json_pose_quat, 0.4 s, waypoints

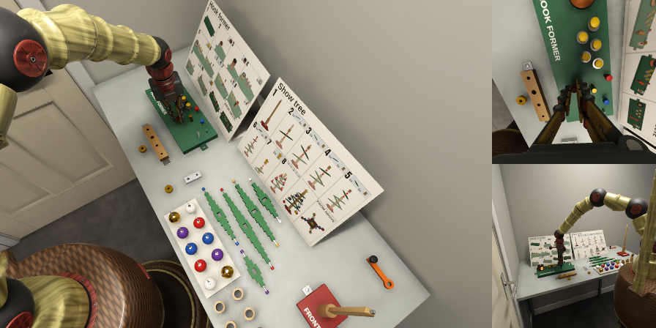R 593 334 66, 0 0 -100, 94 -33 0, 11. Base. Camera 350 -272 877, 32 33 -89, 73 -69 1
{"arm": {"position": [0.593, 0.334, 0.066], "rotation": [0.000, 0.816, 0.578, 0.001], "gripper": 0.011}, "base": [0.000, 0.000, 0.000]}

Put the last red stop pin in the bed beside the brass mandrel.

{"arm": {"position": [0.593, 0.335, 0.059], "rotation": [0.000, 0.816, 0.578, 0.002], "gripper": 0.000}}
